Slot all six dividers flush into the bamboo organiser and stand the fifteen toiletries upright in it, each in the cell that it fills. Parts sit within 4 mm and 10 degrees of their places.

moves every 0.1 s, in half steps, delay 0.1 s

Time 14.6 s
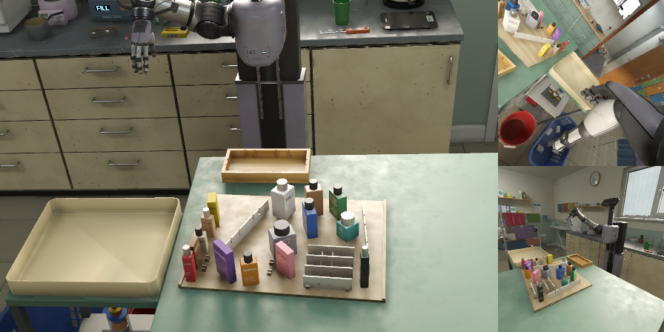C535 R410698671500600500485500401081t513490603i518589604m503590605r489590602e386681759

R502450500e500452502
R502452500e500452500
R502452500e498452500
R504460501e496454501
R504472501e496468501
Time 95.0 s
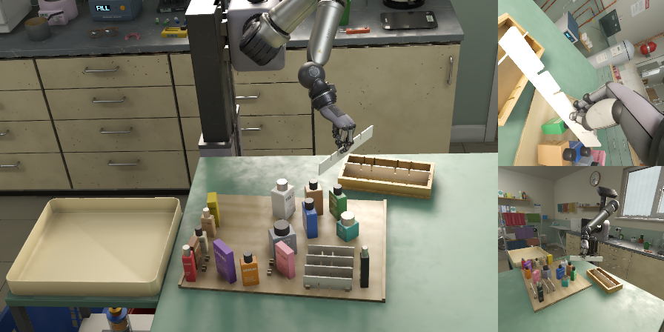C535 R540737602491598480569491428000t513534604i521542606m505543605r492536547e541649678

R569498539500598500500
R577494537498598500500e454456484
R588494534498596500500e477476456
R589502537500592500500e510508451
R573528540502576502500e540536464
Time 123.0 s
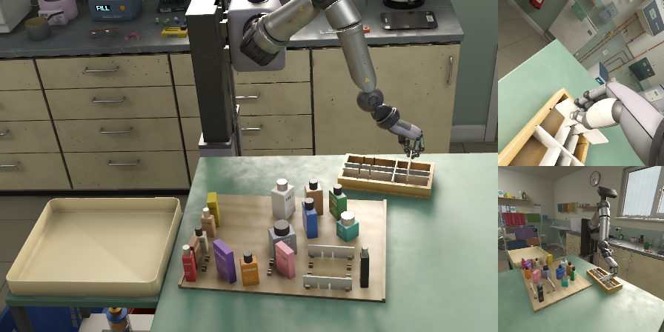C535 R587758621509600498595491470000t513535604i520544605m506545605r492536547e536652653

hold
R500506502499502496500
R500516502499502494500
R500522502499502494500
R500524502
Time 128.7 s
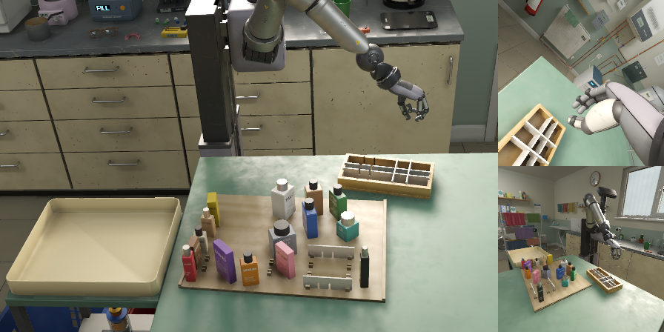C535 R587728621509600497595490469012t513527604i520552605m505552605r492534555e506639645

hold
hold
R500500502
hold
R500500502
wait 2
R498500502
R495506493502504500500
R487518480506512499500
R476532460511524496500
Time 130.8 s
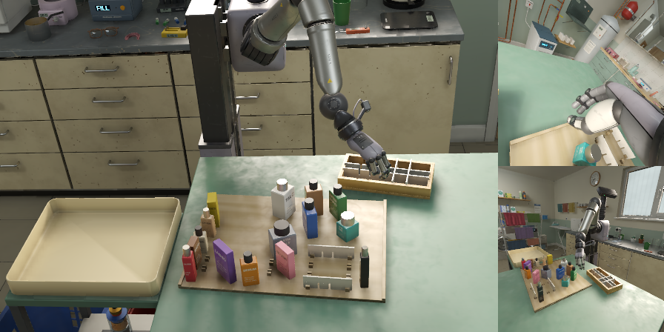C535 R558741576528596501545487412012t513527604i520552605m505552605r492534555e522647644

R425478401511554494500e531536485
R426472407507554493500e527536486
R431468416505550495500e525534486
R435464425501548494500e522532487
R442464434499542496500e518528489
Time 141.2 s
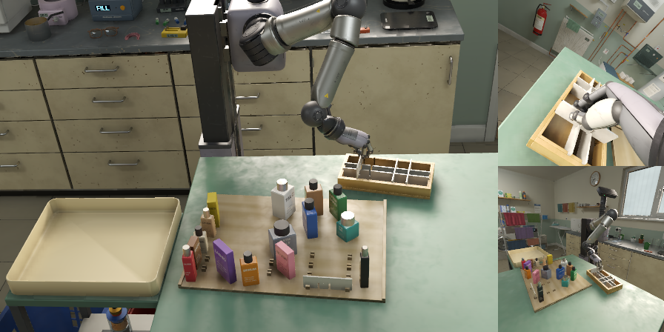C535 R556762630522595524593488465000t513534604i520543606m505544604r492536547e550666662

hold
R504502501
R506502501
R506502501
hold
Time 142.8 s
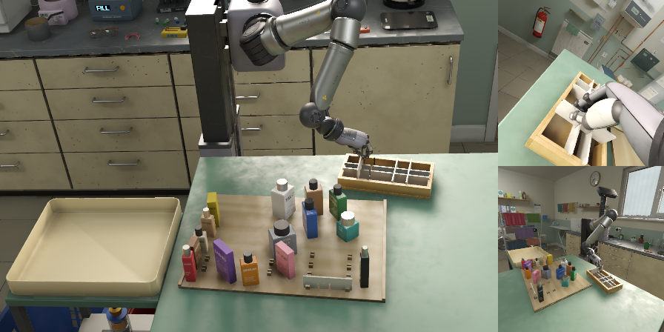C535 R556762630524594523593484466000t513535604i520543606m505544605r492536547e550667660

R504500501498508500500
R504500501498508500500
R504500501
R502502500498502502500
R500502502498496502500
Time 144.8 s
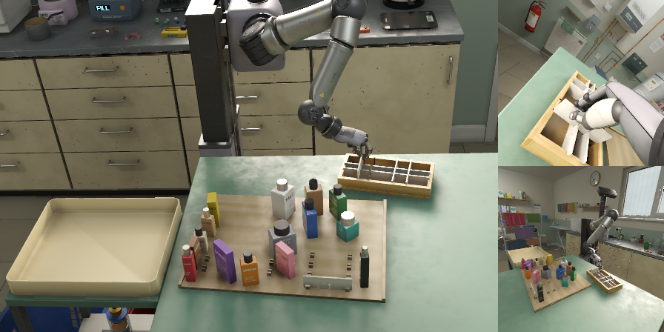C535 R556763630526596512591480463000t513535604i520543606m506544605r492536547e550667662

hold
R500502502498496500500t506534478i493479489m498483489
R500502502498494500500
R498502502498492500500
R500502502498496502500
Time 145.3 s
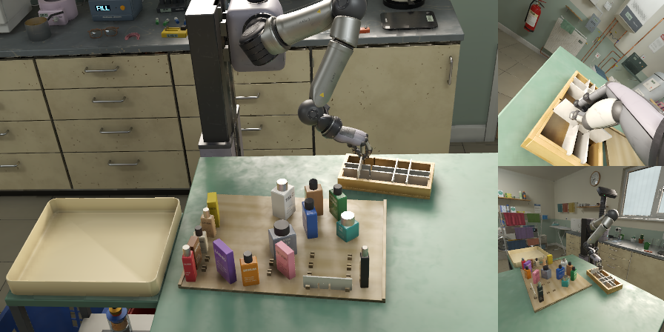C535 R556763630526596513591480464000t513535604i521543606m505545605r492536547e550667663

R502502502498500502500
hold
hold
hold
R502492500
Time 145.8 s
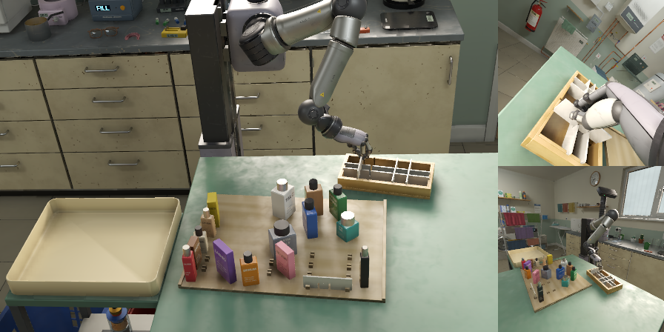C535 R556763630526596512591480464000t513535604i521544606m505545605r492536547e550667663

R502480502498500500500
R502472500e496482522
R500470502
R498478502
hold
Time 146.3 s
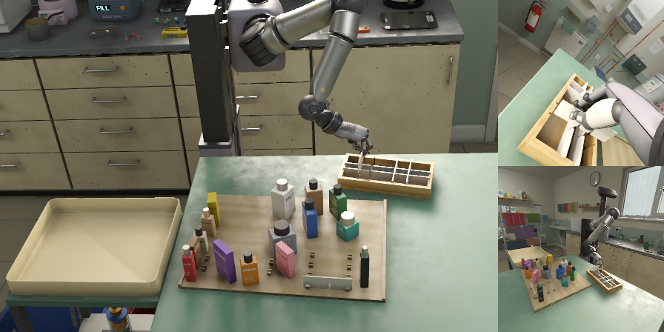C535 R556759630526596511591480465000t513535604i521543606m505545605r492536547e550664666

R500496502
hold
hold
hold
R499500504511504496500t506533479m498482488
R500500502520506491500
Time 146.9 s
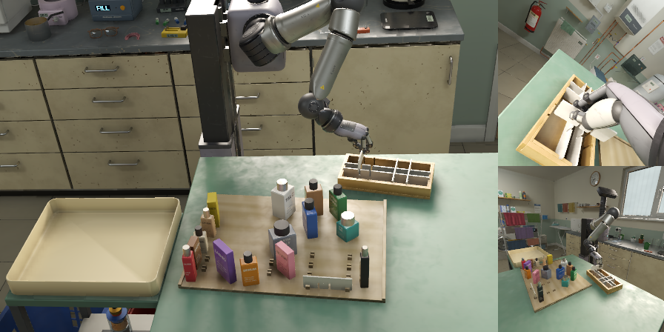C535 R556758630526596511591480465000t513535604i521543606m505545605r492536547e549663666

R500500502518506491500
hold
hold
hold
hold
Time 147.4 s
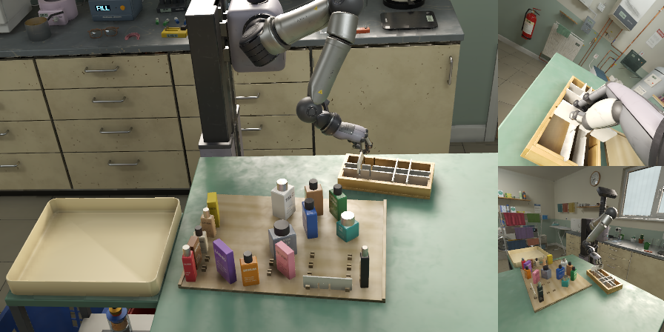C535 R556758630530593519589479460000t513535604i521543606m505545605r492536547e548663662

hold
R496504501
R495510503
R495514503
R497516504
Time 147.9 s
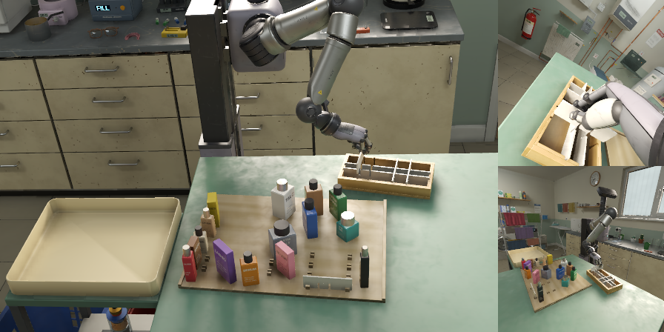C535 R556759630531593519589479460000t513535604i521543606m505545605r492536547e548664661

R498516502
R500516502
R502512502
hold
R502502500
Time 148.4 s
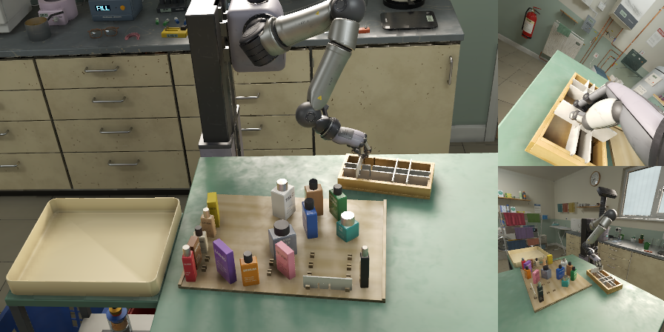C535 R556762630531593519589479460000t513535604i521543606m505544605r492536547e549667659

hold
R504504501
R504504501
hold
hold
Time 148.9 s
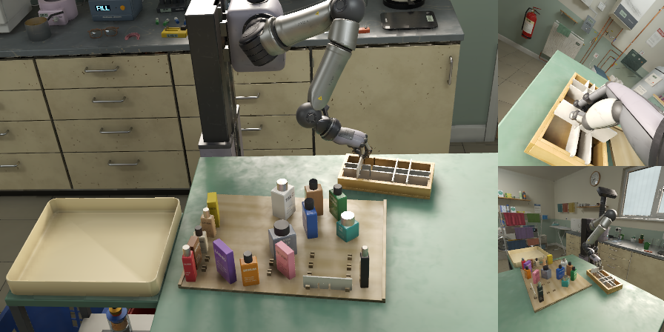C535 R556762630531593519589479460000t513535604i521543606m505544605r492536547e549667659

R500504502
hold
R497500504
hold
hold
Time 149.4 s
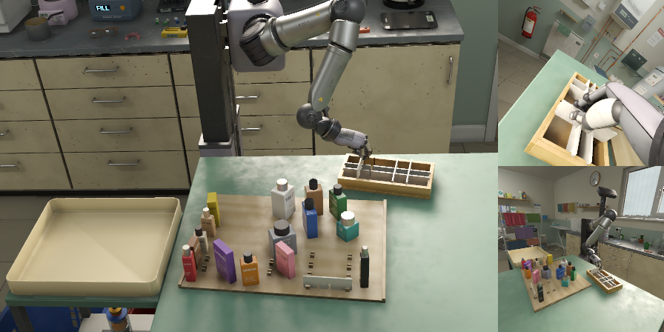C535 R556763630530593519589479460000t513535604i521543606m505544605r492536547e549667659

hold
R500510502
R500522502t506533480i492478488m498482487
R500532502
R498534500
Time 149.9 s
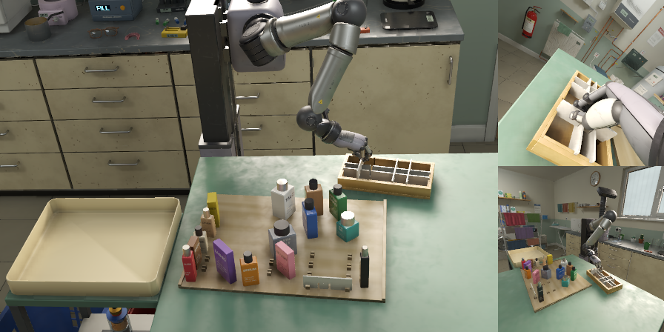C535 R556766630530593519589479460000t513535604i521543606m505544605r492536547e549669658

hold
R498510502
R500502502
hold
hold
Rt505526486i494483492m499486491
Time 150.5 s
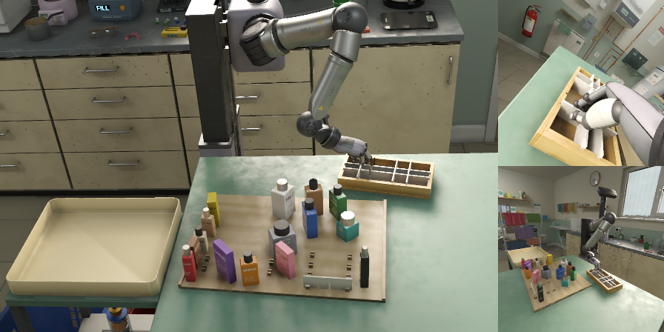C535 R556769630531593519589479460000t513535604i521543606m505544605r492536547e550673655

Rt501509497i498494498m499495498
Rt500499500i500501500m500501500
Rt500498500i500502500m501502500
Rt500497500i500505501m501503500
Rt500497499i500505500m500504499
Rt500494500i501510500m500504500r500499504
Rt500495500i500506497m500503500
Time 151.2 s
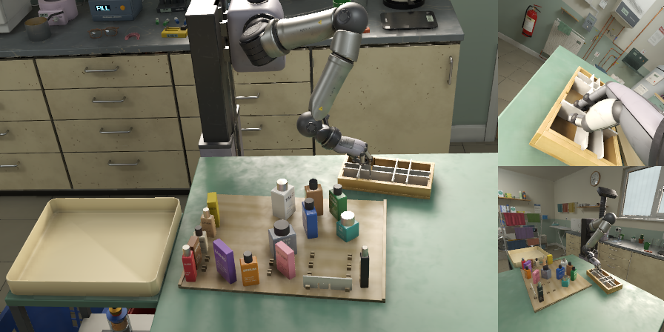C535 R556769630530593519589479460004t513531604i521546607m505548605r492536547e550673655

Rt500498501i499506498r500499505
Ri499502499r500499504
Rr500499504
Ri500499500
R500494502
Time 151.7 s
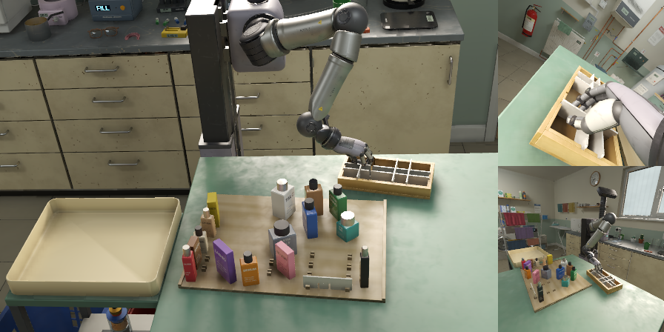C535 R556770630530593519589479460012t513527605i520553605m505551605r492534555e550673655

R500480502
R500458502
R500426502
R499400504e481422558
R500380502e472410574
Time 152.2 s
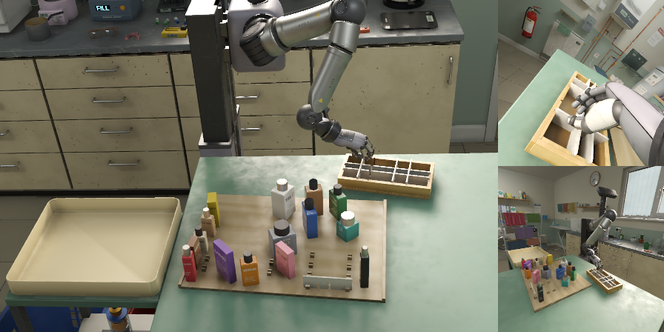C535 R556762630530593519589479460012t513527605i520552605m505551605r492534555e549668658

R500372502
R500372502
R498380502
R498402502
R500428502
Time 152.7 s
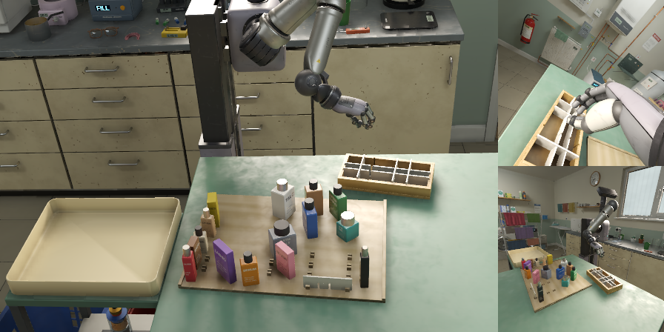C535 R556735630530593519589479460012t513527605i520552605m505551605r492534555e541649675

R500460502
hold
hold
hold
hold
R500498502
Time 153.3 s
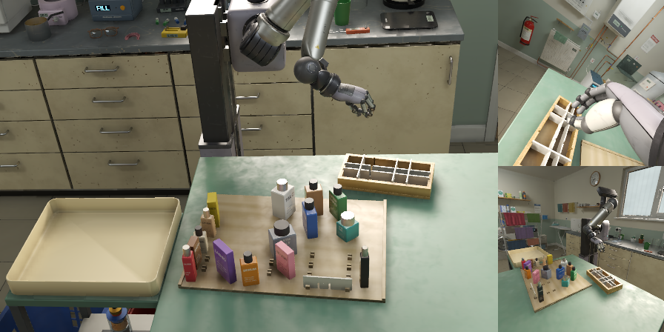C535 R556729630530593519589479460012t513527605i520552605m505551605r492534555e537645681

R503498496498502500500
R506496477492506499500
R508492449482512497500
R510486414470518495500e502502476
R511478382462526494500e500498465
R506470353454536495500e496500453
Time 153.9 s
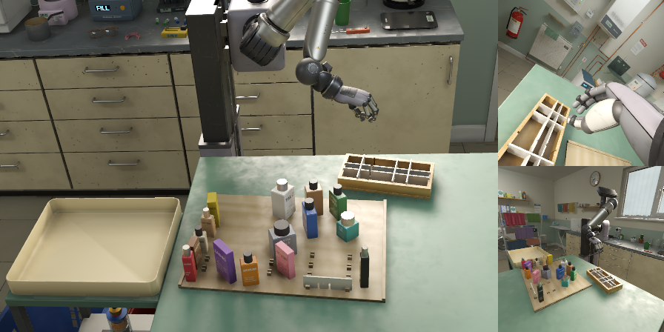C535 R557727620533594506586473456012t513527605i520552605m505551605r492534555e537645679

R494460327448546496500e495502446
R475452305446558497500e494506438
R453446292447568500500e491510432
R429444288451576502500e488514425
R402446294459582503500e485520420
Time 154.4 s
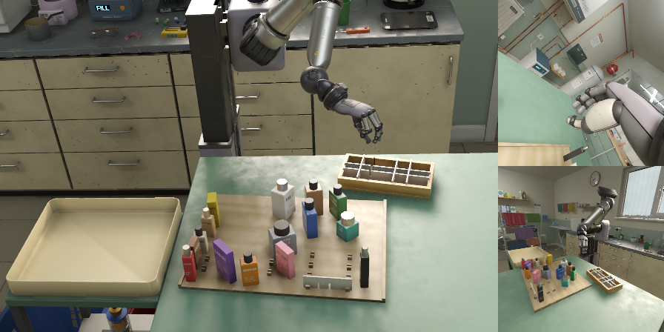C535 R553718579528587460565452441012t513527605i520552605m505551605r492534555e536646667

R379454308469588503500e483524416
R361468330484590499500e479530416
R355488357497588495500e475534415
R359508382510582489500e471538414
R371526406521572483500e469542418
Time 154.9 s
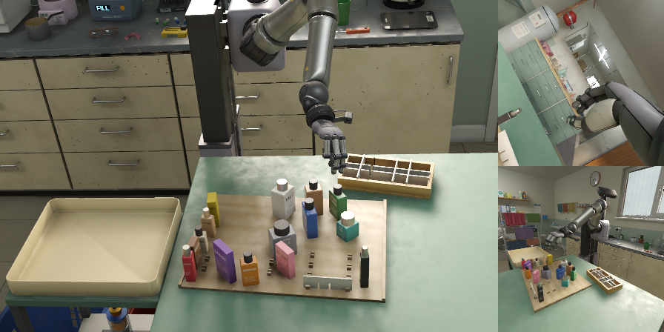C535 R526711540494580440521442421012t513527605i520552605m505551605r492534555e531650649

R392542428530560477500e466546422
R416552444535546469500
R445554455536532463500e460548433
R468550462535518461500e459548439
R491544468531506458500e460546445
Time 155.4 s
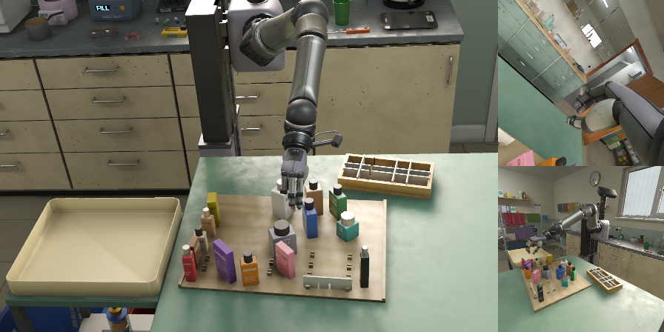C535 R506721526492593464479464409012t513527605i520552605m505551605r492534555e523659633

R506536473527496460500e459542453
R516526476521490461500e462540459
R521516481514486464500e465536466
R523508485509486469500e470530473
R522502489506486475500e475524482
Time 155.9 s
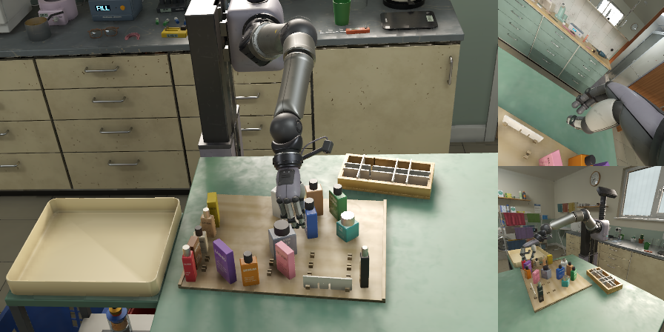C535 R509729520520596482476487404012t513527605i520552605m505551605r492534555e515668623

R517498493503490480500e480518485
R511498498502492488500e487514490
hold
R502498502
hold
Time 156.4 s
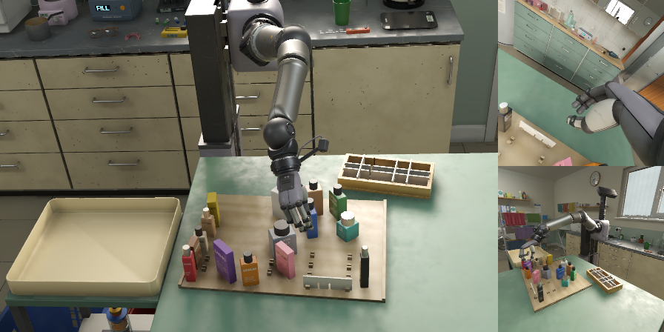C535 R512729519532594486481492402012t513527605i520552605m505551605r492534555e511671620

hold
R500516502m500501500
R500538502
R500572502
R500598502
R500612502
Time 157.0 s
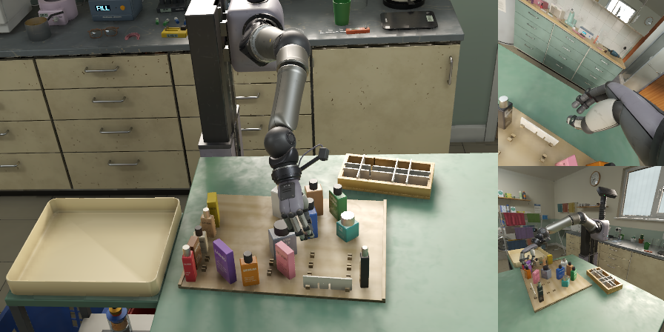C535 R512737519532594486481492402012t513527605i520552605m505552605r492534555e510673619

R499612504
R499592504
R499566504
R500536502
hold
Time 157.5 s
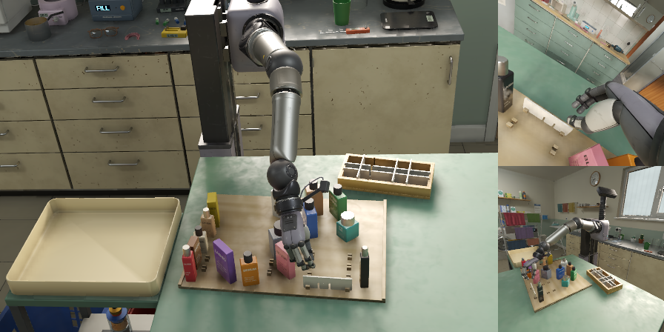C535 R512757519532594486481492402012t513527605i520552605m505552605r492534555e505683615

hold
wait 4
R501496506
hold
hold
hold
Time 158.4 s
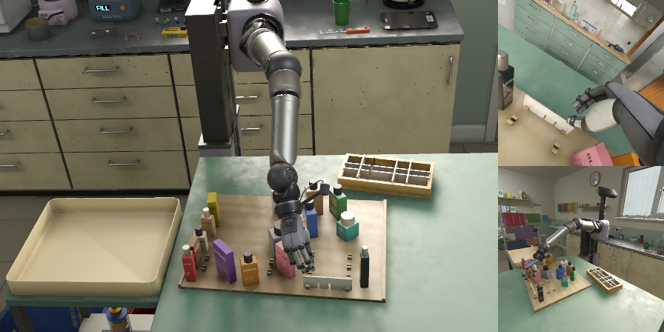C535 R512758519532594486481492402012t513527605i520552605m505552605r492534555e504684614

hold
R502520502
R502542502
R499556504
R498554502
R497536504
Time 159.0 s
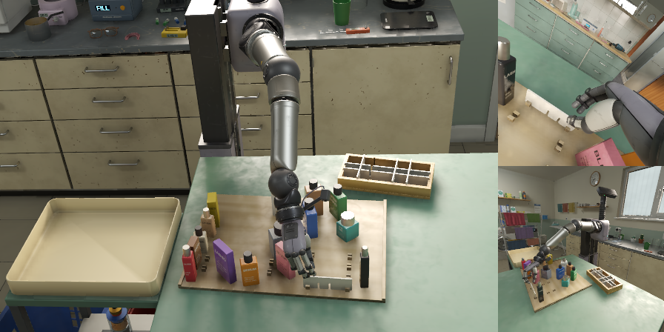C535 R512764519532594486481492402012t513527605i520552605m505552605r492534555e503688613

hold
hold
hold
hold
Rt500506499i500496500m500495500
Rt500506499
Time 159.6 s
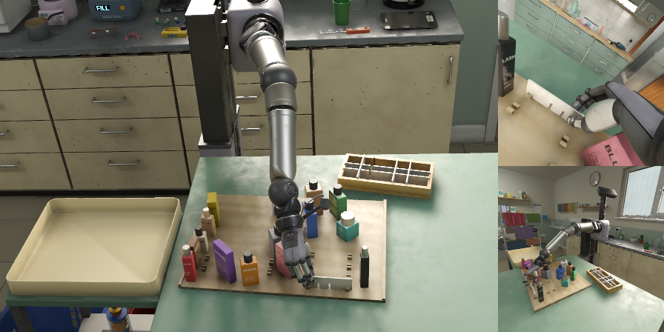C535 R512769519532594486481492402012t513527605i520552605m505552605r492534555e501692613

Rt500505500i500496500m500495500
Rt500503500i500496500m500495500
Rt500503500i500496500m500495500
Rt500499500i500496500m500500499
Rt500501499m500499499
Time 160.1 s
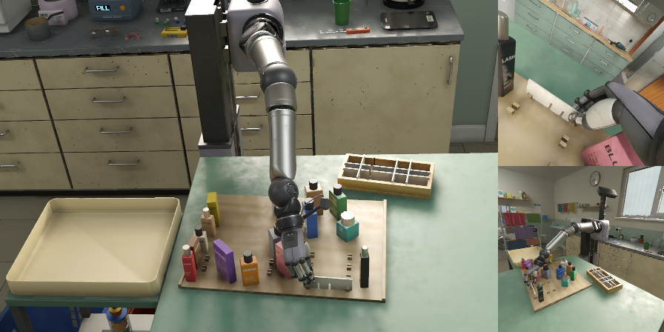C535 R512768519532594486481492402001t513532605i520546605m505545606r492534555e501692613

Rt501515494i498495497m499493496r500500499
Rt504529486i497489494m499486493r500500497
Rt505536478i496484491m498482489
Rr500500498
Rt505533479r500500498
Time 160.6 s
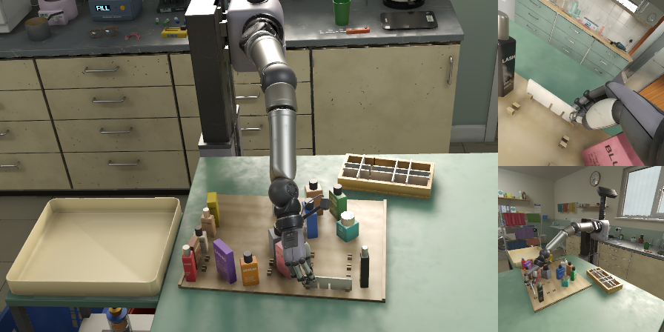C535 R512769519532594486481492402000t513535604i520545605m504544605r492534553e501692613

Rr500500498
Rr500500498
hold
Rt505532480r500500498
R501486504
R501464504
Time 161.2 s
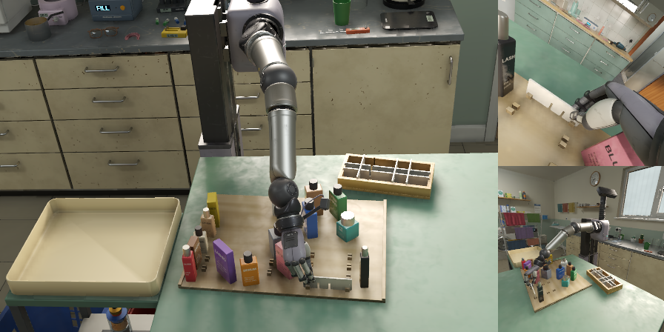C535 R512769519532594486481492402000t513535603i519545605m505544605r492534549e501692613

R501438504r500501499
R499418504
R499406506e532444517
R499400506r500501499e533446520
R507406517500494500500e527440523
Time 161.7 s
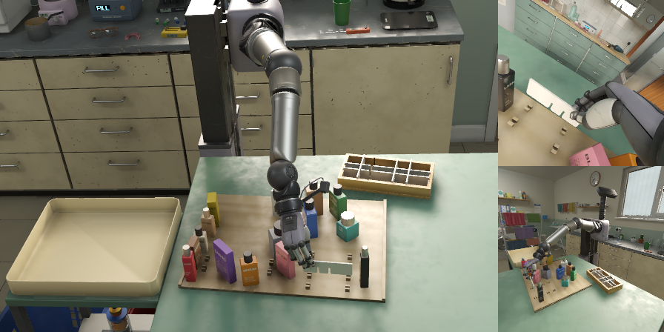C535 R512754519532594486481492402000t513535603i519545605m505544605r492535548e505683614

R517416535500486500500e514428527
R529438561500474500500e497414532
R540462590500462500500e478410535
R552484614500452500500e485416540
R564496632500442500500e517434545
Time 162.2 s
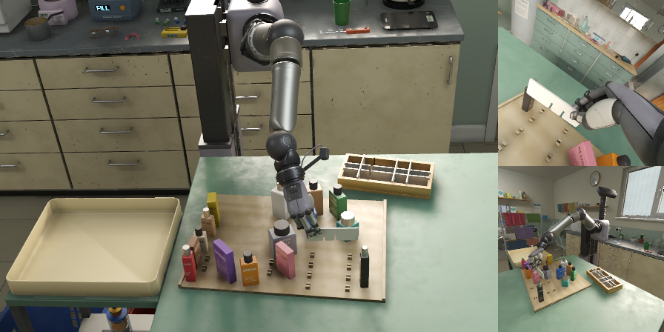C535 R518741530534594491497492400000t513535603i519545605m505544605r492536547e507666621

R570498641500438500500e539446549
R574498644500436500500e537452549
R574498646500434500500e529458545
R574500646500434500500e537466547
R573500648500434500500t504532480m498481488r499501499e537470547
